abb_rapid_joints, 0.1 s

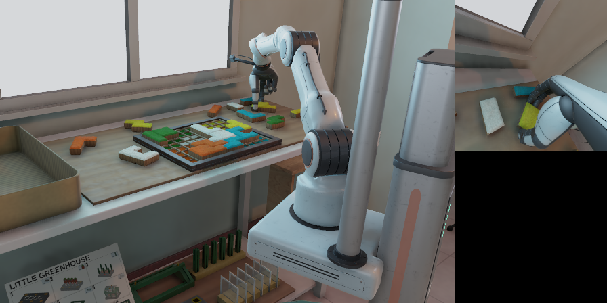R joints 47 48 56 -33 50 20, 598 -630 36, -1 0 -100, 35 -94 0, 66, tips 21 21 177, 33 108 178, 9 109 178, -14 57 94, -30 55 85. Torso joints 360. Base. Camera -276 1069 570, 47 -80 -37, -85 -52 4
MoveAbsJ [47.3,47.7,56.2,-32.9,50.1,19.6], vmax, fine, tool0;
g_MoveTo 66.1;
Set_thumb [21.2,21.1,176.9];
Set_index [33.4,108.2,178.2];
Set_middle [9.2,108.7,178.1];
Set_ring [-13.9,57.2,93.7];
Set_little [-30.5,55.0,85.0];
Set_torso [360.4];
Set_base [0.0,0.0,0.0];

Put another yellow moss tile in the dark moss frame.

MoveAbsJ [47.3,47.8,56.2,-33.0,50.1,19.6], vmax, fine, tool0;
g_MoveTo 50.2;
Set_thumb [22.2,33.1,175.9];
Set_index [33.4,104.2,178.2];
Set_middle [9.2,104.7,177.1];
Set_ring [-13.9,57.2,90.7];
Set_little [-29.5,56.0,82.0];
